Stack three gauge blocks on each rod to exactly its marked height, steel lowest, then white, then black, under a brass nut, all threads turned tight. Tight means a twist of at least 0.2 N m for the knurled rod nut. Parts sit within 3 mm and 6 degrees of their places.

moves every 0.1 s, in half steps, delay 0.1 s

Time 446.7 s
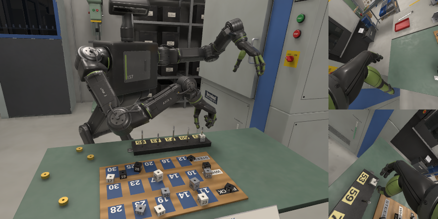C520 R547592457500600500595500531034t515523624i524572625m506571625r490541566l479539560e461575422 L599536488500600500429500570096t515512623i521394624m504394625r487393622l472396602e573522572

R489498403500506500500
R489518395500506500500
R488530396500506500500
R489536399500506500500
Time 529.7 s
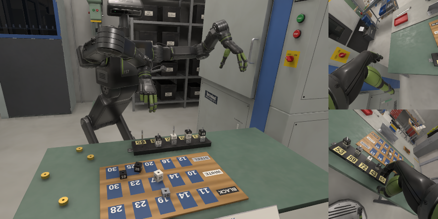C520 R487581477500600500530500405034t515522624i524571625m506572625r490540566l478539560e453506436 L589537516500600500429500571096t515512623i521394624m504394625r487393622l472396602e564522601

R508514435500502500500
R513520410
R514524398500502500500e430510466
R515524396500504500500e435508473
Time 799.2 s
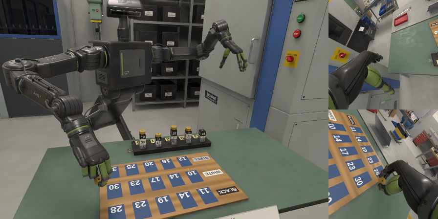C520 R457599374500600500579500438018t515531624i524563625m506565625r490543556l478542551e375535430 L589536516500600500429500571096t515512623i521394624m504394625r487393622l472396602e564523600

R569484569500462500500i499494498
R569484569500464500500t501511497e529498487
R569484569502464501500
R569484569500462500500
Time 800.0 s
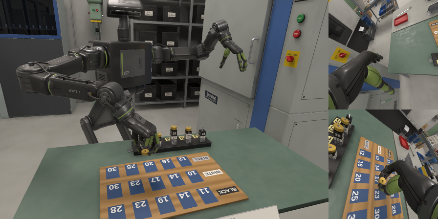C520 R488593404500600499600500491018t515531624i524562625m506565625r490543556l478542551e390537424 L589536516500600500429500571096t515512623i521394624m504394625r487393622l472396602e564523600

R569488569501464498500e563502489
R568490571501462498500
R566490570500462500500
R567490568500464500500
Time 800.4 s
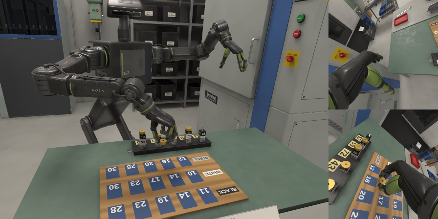C520 R505591421500600500597500523018t515531624i524562625m506565625r490543556l478542551e408539422 L589536516500600500429500571096t515512623i521394624m504394625r487393622l472396602e564523600

R569490569500464500500
R569490569500462500500
R569492569500462500500e587500514
R568494571501464498500
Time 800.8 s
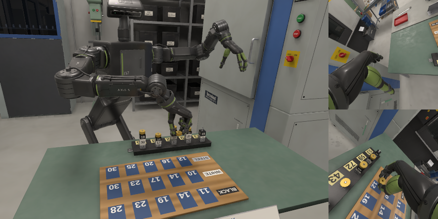C520 R520590436500600500587500549018t515531624i524562625m506565625r490543556l478542551e426540423 L589536516500600500429500571096t515512623i521394624m504394625r487393622l472396602e564523600

R566494570501464498500t501514496m500493497
R567494568500462500500t501515495i499493498m500492497
R567496568500462500500t502517494m500491496
R565498567501464498500i498492497
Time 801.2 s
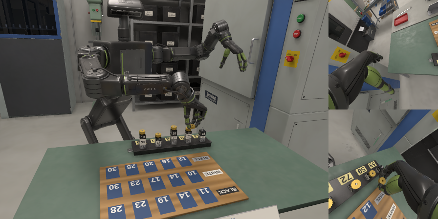C520 R534589449500600500572500569018t514531624i524562625m506565625r490543556l478542551e442541428 L589536516500600500429500571096t515512623i521394624m504394625r487393622l472396602e564523600

R562502564499466497500e593496556
R547506550498472499500
R527508531500482500500
R509506513
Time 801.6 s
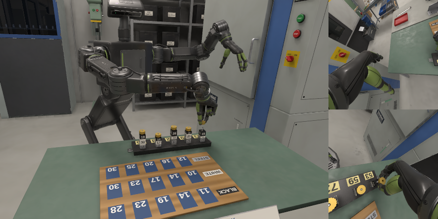C520 R546590461500600500554500584017t515531624i523562625m506565625r490543556l478542551e460541440 L589537516500600500429500571096t515512623i521394624m504394625r487393622l472396602e564523600

R501500503501498498500t501511497i500495499m500494498
hold
R496498500
hold
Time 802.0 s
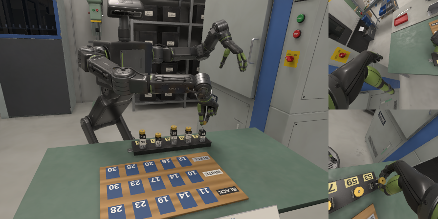C520 R547591462500600500552500585018t515531624i524563625m506565625r490543556l478542551e463541442 L589536516500600500429500571096t515512623i521394624m504394625r487393622l472396602e564523600

hold
hold
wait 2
R495498497
hold
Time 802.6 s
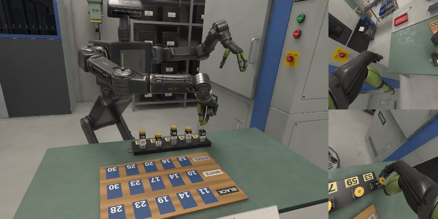C520 R547591462500600500552500585018t515531624i524562625m506565625r490543556l478542551e463542442 L589536516500600500429500571096t515512623i521394624m504394625r487393622l472396602e564523600

hold
R497496501
hold
R497500501
R498508499
R496512498
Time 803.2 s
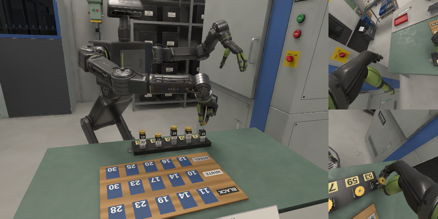C520 R547592462500600500552500585018t515531624i524562625m506565625r490543556l478542551e462542442 L589536516500600500429500571096t515512623i521394624m504394625r487393622l472396602e564523600

R496512498
R496510498
R497508501
R497506501
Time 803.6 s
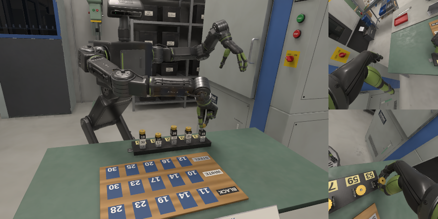C520 R547595462500600500552500585018t515531624i524562625m506565625r490543556l478542551e463543442 L589536516500600500429500571096t515512623i521394624m504394625r487393622l472396602e564523600

hold
hold
hold
R497502501t501513496i498494498m500493497
R497506501
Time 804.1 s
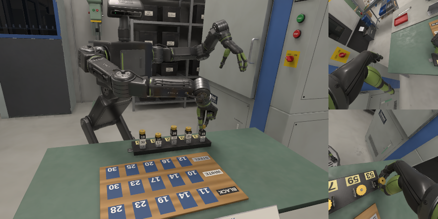C520 R547596462500600500552500585018t515531624i524562625m506565625r490543556l478542551e463544442 L589536516500600500429500571096t515512623i521394624m504394625r487393622l472396602e564523600

R497506501
R498504499500504500500t501512497i499495499m500494498
R498502499500522500500t501511497i500496499m500495498
R500498500500544500500
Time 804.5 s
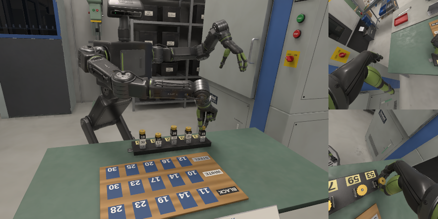C520 R547597462500600500553500585018t515530624i523562625m506565625r490543556l478542551e462545443 L589536516500600500429500571096t515512623i521394624m504394625r487393622l472396602e564523600

R500500500498562499500e461488465
R501500498498570499500t501509498i499497499m500496499
R501498498500574500500t501510498
R501500498500574500500i499496499m499495499e480492486
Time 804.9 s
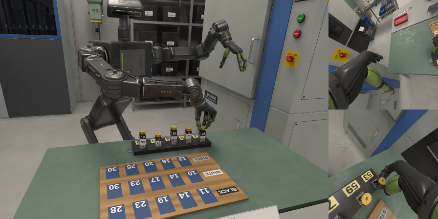C520 R547598462500600499583501556018t515530624i524562625m507564625r490543556l478542551e455543436 L589536516500600500429500571096t515512623i521394624m504394625r487393622l472396602e564523600

R501500498501574498500t501512497e487518496
R499500497501578498500t500510497i499497499m500496498e496538507
R499500497500584500500t500509498m500498499
R499500497500590500500t500508498i499498499
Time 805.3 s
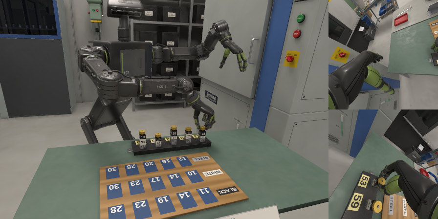C520 R547597462500600500600500504018t515529624i524562625m506564625r490543556l478542551e451545434 L589536516500600500429500571096t515512623i521394624m504394625r487393622l472396602e564523600

R499500497500598500500t500509498i499497499
R499500497500604500500t501511497m500497499
R499500497499608502500m500496499
R499500497499610502500e575504575
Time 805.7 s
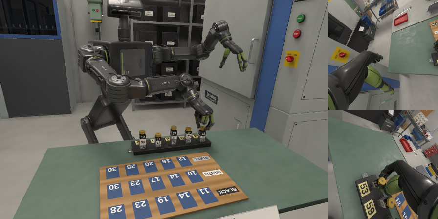C520 R548598463501600501579500438019t514529624i524562625m506564625r490543556l478542551e459549441 L589536516500600500429500571096t515512623i521394624m504394625r487393622l472396602e564523600

R498500499499610502500e578474576
R496500498499608502500t502509498e577458580
R496500500498590504500t501504499i500499500m500498499e561470579
R496500500498568504500t500499500i500501500m500501500e544478569
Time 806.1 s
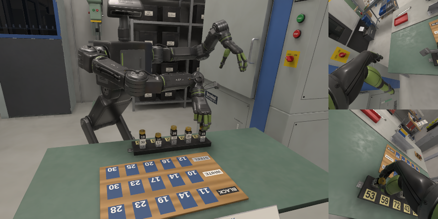C520 R548597462501600500501500400018t513530624i523562625m506565625r490543556l478542551e477544460 L589536516500600500429500571096t515512623i521394624m504394625r487393622l472396602e564523600

R495500502501540503500t501497500i500503500m500503500
R495500502502516501500t501495500i500505500m500504500
Rt501493500i500509500m500507500r500499504l500499503
Rt501495500m500504500
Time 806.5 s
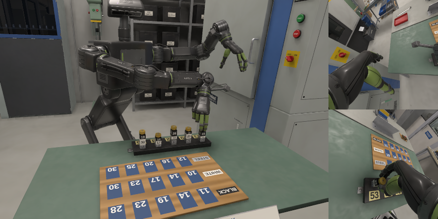C520 R548598462500600500476500403024t513527624i524565625m506568625r490543556l478542551e480542465 L589537516500600500429500571096t515512623i521394624m504394625r487393622l472396602e564523600

Ri500504500r500498507l501498506
Rt501499500
R496496498500490500500r500501503l500500503
R496494498500470500500r500500502l500500502e487494471
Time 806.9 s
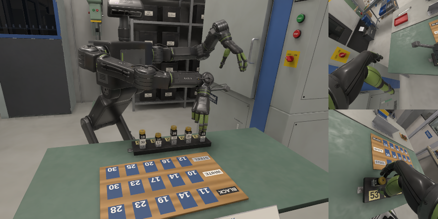C520 R548598462500600500477500403034t514522624i524572625m506572625r490541563l479539557e480542465 L589536516500600500429500571096t515512623i521394624m504394625r487393622l472396602e564523600

R497494496498444499500r500500502l500500502
R497494496498416499500r500499503e456488427
R496496498500398500500r500499501
R496498500500392500500r500499501l501500501e436484422
